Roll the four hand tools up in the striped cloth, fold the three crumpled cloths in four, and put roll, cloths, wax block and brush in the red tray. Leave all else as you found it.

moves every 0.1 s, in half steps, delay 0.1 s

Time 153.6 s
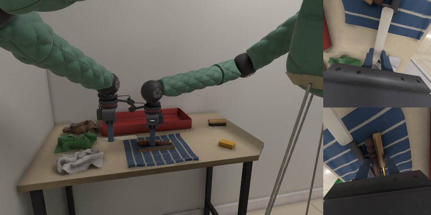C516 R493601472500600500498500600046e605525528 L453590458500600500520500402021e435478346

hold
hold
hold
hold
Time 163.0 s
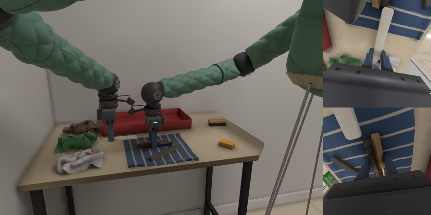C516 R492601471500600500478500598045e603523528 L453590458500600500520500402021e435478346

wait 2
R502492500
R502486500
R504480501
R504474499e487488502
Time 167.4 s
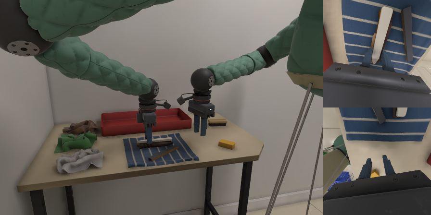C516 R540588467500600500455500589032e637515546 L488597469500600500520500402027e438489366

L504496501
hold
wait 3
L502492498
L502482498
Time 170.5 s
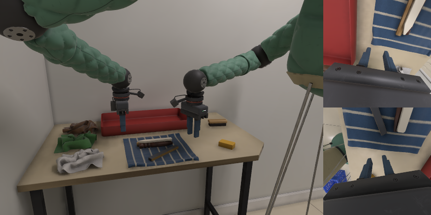C516 R530589466500600500443500582029e625515543 L461588481500600500521500402036e437482368

R455508492500482502500
R460510495500484500500
R467514494500488500500
R472516495500490502500
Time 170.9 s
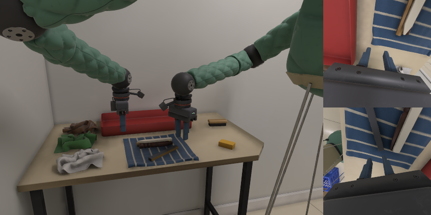C516 R520592464501600499433501574029e617515540 L461588481500600500521500402036e437482368

R478514496500492502500
R486510498502496500500
R494504497502498500500
hold
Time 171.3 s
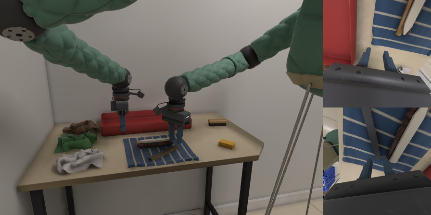C516 R515596463500600500429500571029e613516538 L461588481500600500521500402036e437482368

hold
R504506501
R504516501500500500497
R502518498
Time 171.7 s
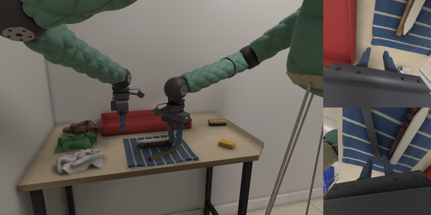C516 R515597463500600500429500571029e613516538 L461588481500600500521500402036e436482368

R502518498
R502512498
R502508498e494500497
R502504500
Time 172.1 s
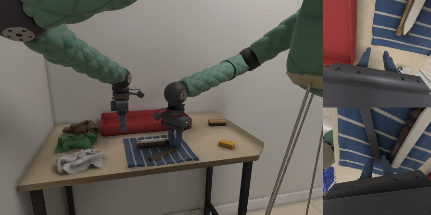C516 R515601463500600500429500571026e613518537 L461588481500600500521500402036e436482368

R504504501
hold
hold
R500496500500500502495
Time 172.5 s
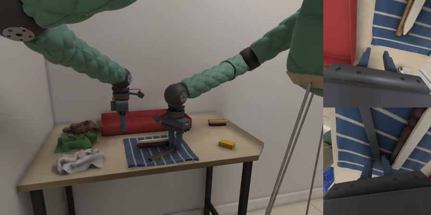C516 R515602463500600500429500571026e613518537 L461588481500600500521500402036e437482368

hold
R502498498
hold
R504498501500500500495
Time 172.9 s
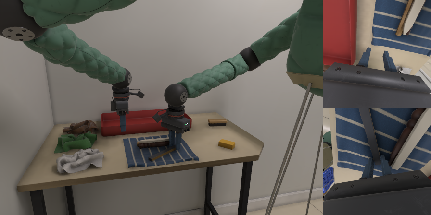C516 R515602463500600500429500571021e613518537 L461588481500600500521500402036e437482368

hold
R502496500500500500491
R502496498500500500491
R502498498500500500491
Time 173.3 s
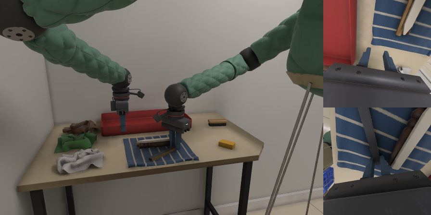C516 R515602463500600500429500571017e613518537 L461588481500600500521500402036e437482368

R502498498
hold
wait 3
R502494500
R502490500
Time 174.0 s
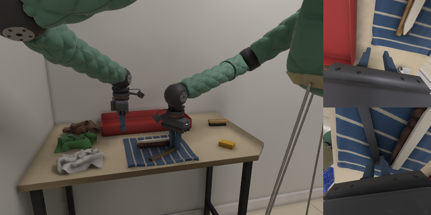C516 R515602463500600500429500571017e613518537 L461588481500600500521500402036e437482368

R504490501500504500500
R506492501500510500500
R508494501500516500500
R510496502500522500500
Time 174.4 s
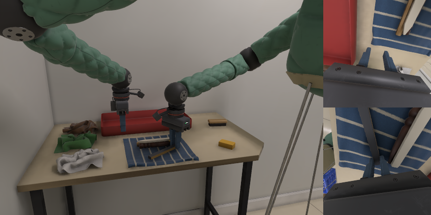C516 R515600464500600500435500576017e615518537 L461588481500600500521500402036e437482368

R509498504500522500500
R509496504500522500500
R509496504500522500500
R509498504500522502500
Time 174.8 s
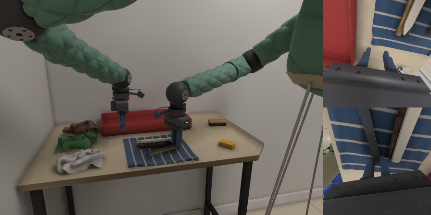C516 R517600465500600500449500586017e618521537 L461588481500600500521500402036e437482368

R508498503500522502500
R508498503500522500500
R506498501500520500500e499506496
R504500501500520500500
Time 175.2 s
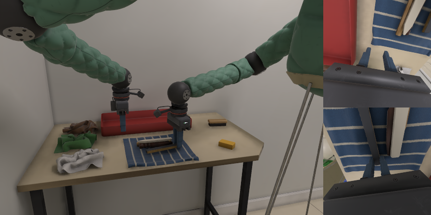C516 R518600465500600500464500593017e620523536 L461588481500600500521500402036e437482368

R502500502500520500500
R504500503500518500500
R504498503500514500500
R502496502500510500500
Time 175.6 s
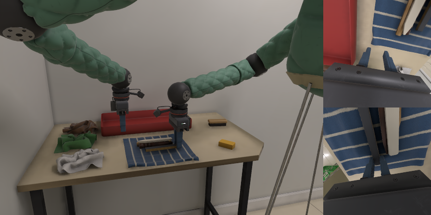C516 R518601466500600499476501597017e622525535 L461588481500600500521500402036e437482368

hold
hold
hold
R504498503502502502500
R503500505
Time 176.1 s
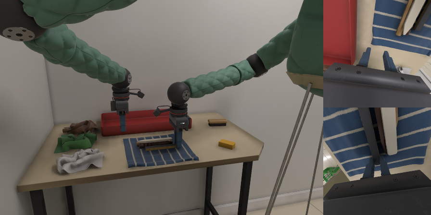C516 R518601466500600500479500598017e622525535 L461588481500600500521500402036e437482368

R501500506500502500500
R501500506
R501500504
R502502500
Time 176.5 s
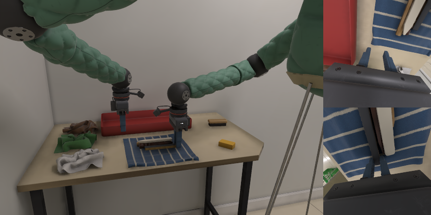C516 R518601468500600500480500598017e622525535 L461588481500600500521500402036e437482368

hold
hold
hold
R504498501500500500510
R504498501500500500507
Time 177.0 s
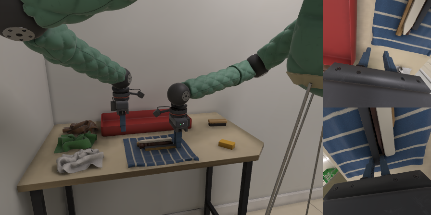C516 R518602468500600500480500598020e622526535 L461588481500600500521500402036e437482368

hold
hold
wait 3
R502496500
R504490501
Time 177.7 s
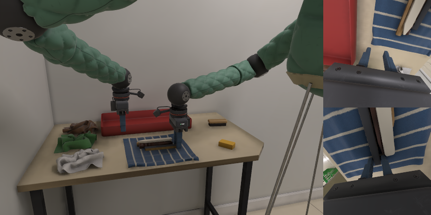C516 R518602468500600500480500598024e622526535 L461588481500600500521500402036e437482368

R504482499
R506478499
R506476501
R506478503500502500504
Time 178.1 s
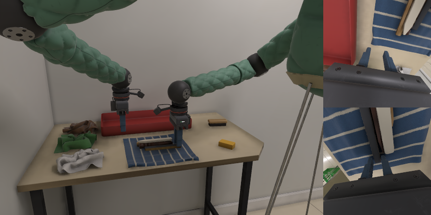C516 R519599468500600500480500598024e623524536 L461588481500600500521500402036e437482368

R507480507
R508480512500500500506 L504498501
R511478516 L506500501
R510478524500500500503 L508504501
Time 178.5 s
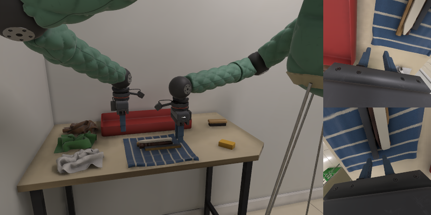C516 R520594470500600500481500598030e625522539 L461589481500600500521500402036e437482368

R505482538498500500500 L509506504498500500500
R500488555496498499503 L511508506
R493496572e513476519 L511510506
R490502576496498499500e509478516 L511510504
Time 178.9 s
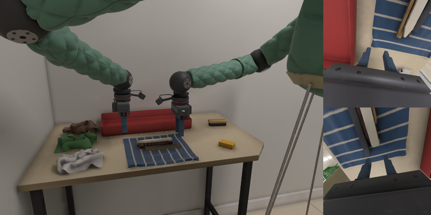C516 R520592480500600498480502598036e629518542 L462591482500600499521499402036e437484370

R490504567e508486512 L509508504498500500500
R493510552e503494505 L509508504
R495514538 L511508504
R497514528 L511508504498500500500
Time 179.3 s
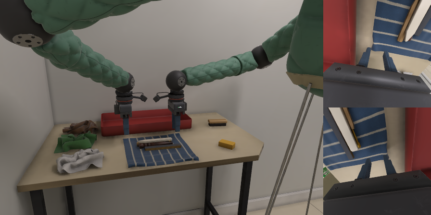C516 R517594493501600496479504598036e631516544 L464593483500600498521498402036e438485372

R498512520 L511508504
R500506512 L511508504
L510506502
L506502501
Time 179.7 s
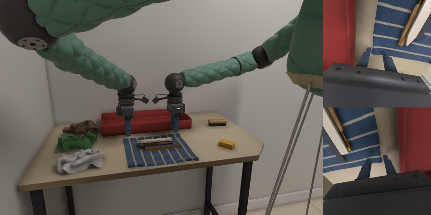C516 R516596497501600497479504598036e631516544 L466596484501600497521497402036e439487374

hold
hold
R504508503500500500496 L499506504500502500496
R503516505500500500492 L499516508500502500492e509512530
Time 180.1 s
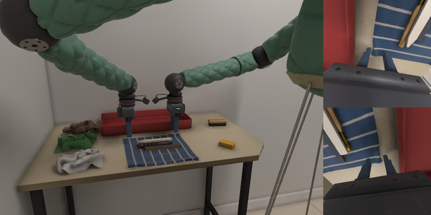C516 R517596497501600497479503598036e631516544 L466596485501600497521497402036e439487374

R503520505 L500520510
R501518504 L500518512
R502512502 L501512506
R502506500500500502500 L500506500
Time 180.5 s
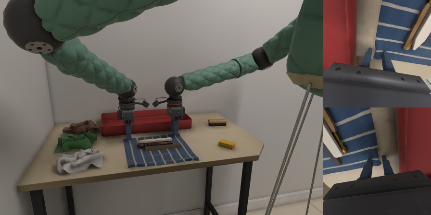C516 R517602498501600497479504598028e632518543 L466602487501600497520497402028e440489378

R502504498 L500504498
R504504499 L502504498
R502502500
hold
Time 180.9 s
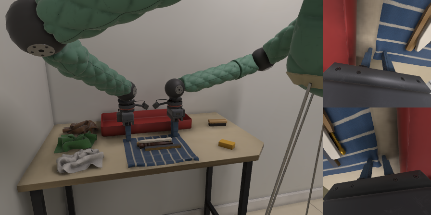C516 R517603498500600496479504598028e632519543 L465603487501600497520497402028e440490378

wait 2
R502500498500500500495 L504498499500500500495
R503500496500500500490 L505498497500500500490
R505500495 L503498494
R505500495500500500486 L503498494500498500495
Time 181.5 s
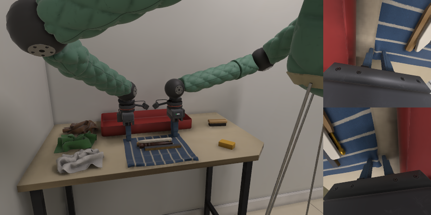C516 R517603498501600496479504598019e632519543 L465603486501600497520497402018e440490378

R503500496 L503498494
R503500494500500500493 L503500494500500502493
R505500493500500500493 L503498492500500502493
R505500493 L503498492500500500500
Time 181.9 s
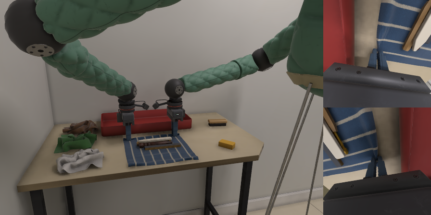C516 R517603497501600496479504598007e632519543 L466603485500600497521497402003e440490377

R503500492 L503500494
R503500494
hold
hold
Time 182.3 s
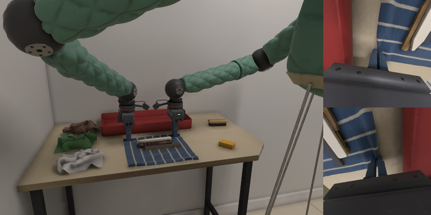C516 R517603496501600497479504598007e632519543 L466603485501600497521497402003e440490376

hold
R504494499502500502500 L502492498502500500500
R505486497506500503500 L502484498506500501500
R503472494512500502500 L502474498511500504500
R504464491516500503500e481480507 L505466495515500505495
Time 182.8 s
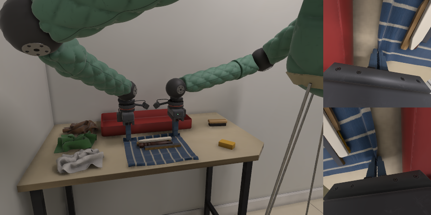C516 R517600496499600501479499598005e631518543 L466600485500600501521502402003e439489373

R504462487520500504500e479480506 L504462487520500504500
R507464481522500504500 L505464483522500504500
R508468479522500504500 L506468479520500504500
R506472477520500504500 L506472477519500506500
